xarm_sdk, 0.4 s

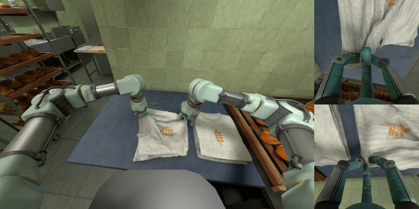R 502 -159 197, 26 3 -96, 56 81 18, 4, tips 0 -10 146, 11 6 146, -6 4 148. L 530 90 190, 19 -2 -98, -90 -41 -16, 19, tips 0 -2 143, 13 -14 143, 27 16 123. Base. Head 0 42. Camera 111 -1 653, 74 0 -67, 0 -100 0
right.set_servo_cartesian([502.2, -158.8, 197.2, 169.4, 11.1, 143.1])
right.set_gripper_position(26)
right.move_thumb(0.0, -10.3, 146.0)
right.move_index(11.1, 6.0, 146.5)
right.move_middle(-6.1, 4.4, 147.9)
left.set_servo_cartesian([529.6, 89.7, 190.2, -170.7, -5.4, -66.4])
left.set_gripper_position(114)
left.move_thumb(0.0, -2.4, 142.9)
left.move_index(12.8, -13.7, 143.4)
left.move_middle(27.2, 15.8, 122.9)
base.move(0.0, 0.0, 0.0)
head.move(0.0, 42.1)

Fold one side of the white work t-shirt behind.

right.set_servo_cartesian([486.9, -156.2, 236.4, 169.5, 12.8, 143.1])
right.set_gripper_position(247)
right.move_thumb(0.0, 20.0, 124.1)
right.move_index(-24.9, -14.1, 113.5)
right.move_middle(33.0, -18.9, 108.3)
left.set_servo_cartesian([514.4, 92.3, 231.7, -168.3, -6.7, -66.5])
left.set_gripper_position(190)
left.move_thumb(0.0, -21.7, 125.9)
left.move_index(-16.2, 9.3, 119.2)
left.move_middle(27.2, 15.6, 122.9)
base.move(0.0, -0.2, 0.0)
